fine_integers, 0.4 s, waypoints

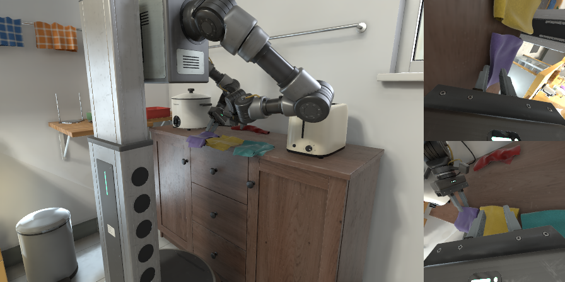R 417 -93 891, 67 47 -57, 32 -88 -35, 40. L 461 114 829, -64 6 -77, -76 7 64, 24. Base. Camera -528 -755 1080, 74 64 -23, 65 -76 -1
41707,-9304,89135,-24324,-2077,-11019,3962,46064,11380,82870,17452,-19112,-6954,2374,0,0,0

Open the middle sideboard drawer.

41716,-9327,89127,-24323,-2076,-11020,3962,50526,10977,83104,18737,-20543,-5027,2674,0,1,2
